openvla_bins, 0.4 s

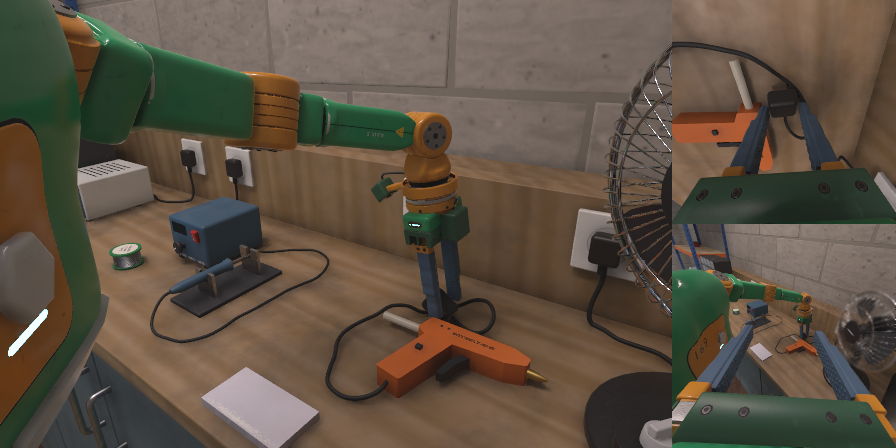R 40 -43 40, -9 -17 98, 99 -6 9, 80. L 148 103 637, 20 92 34, 67 -38 64, 39. Camera 381, -5 -92 -38

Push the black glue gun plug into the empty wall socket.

128 128 128 128 128 128 255 129 135 131 128 128 128 123
